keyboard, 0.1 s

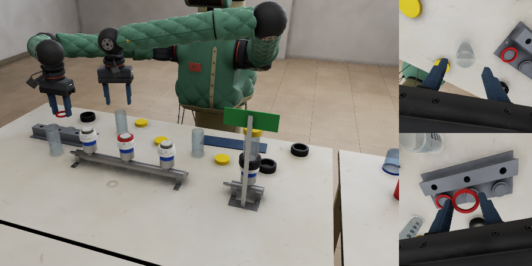R -480 515 1104, 0 100 0, -95 0 33, 46. L -281 480 1126, 0 100 0, -100 0 -2, 62. Base. Camera 612, 0 48 88, 100 -1 0

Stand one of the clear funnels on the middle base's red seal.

R> x12 L> f7
